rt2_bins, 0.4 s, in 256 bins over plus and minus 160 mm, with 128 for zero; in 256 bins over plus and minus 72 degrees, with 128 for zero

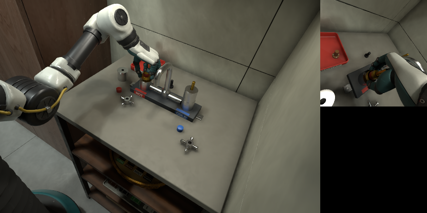R 603 -283 79, 0 0 -100, 50 -87 0, 26, tips 15 26 124, 24 67 125, 6 67 125, -10 40 61, -21 40 55. Base. Camera 73 -540 500, 68 23 -70, 43 -90 11

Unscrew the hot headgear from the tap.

0 128 128 128 128 128 203 225 128 131 127 128 127 128 128 126 128 128 128 127 128 128 127 128 128 128
